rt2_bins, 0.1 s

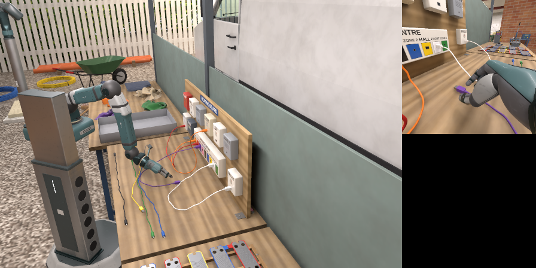R 90 -599 48, 46 -53 -71, -63 -76 16, 14, tips 15 26 124, 16 67 125, 6 44 74. Base. Camera -1245 -1406 964, 83 38 -40, 40 -92 -4

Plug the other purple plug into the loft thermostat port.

0 128 128 127 126 115 121 217 128 128 128 128 128 128 128 128 128 128 128 128
